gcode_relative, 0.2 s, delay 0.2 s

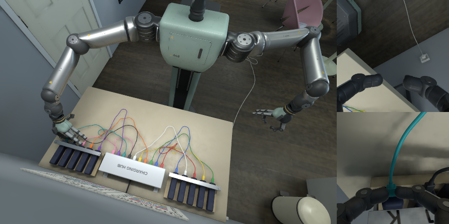R 638 -574 40, 43 8 -90, -8 100 4, 7, tips 0 -14 129, 23 103 128, 0 10 131, -23 103 128. L 255 564 139, 19 -15 -97, 62 78 1, 25, tips 0 22 129, 23 -102 129, 0 -21 131, -23 -103 129. Base. Camera 764 47 966, -46 -8 -89, -26 96 5

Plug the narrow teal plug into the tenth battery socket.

T1 G91 G1 X-1.1 Y0.2 Z7.9 A0.0 B0.0 C0.0 S30.4
T1 M100 (thumb) 0.0 0.0 -0.3
T1 M100 (index) 0.0 -1.0 0.0
T1 M100 (middle) 0.0 -2.1 0.8
T1 M100 (ring) 0.0 0.7 -1.6
T2 G91 G1 X0.3 Y-0.3 Z0.1 A0.0 B0.0 C0.0 S25.7
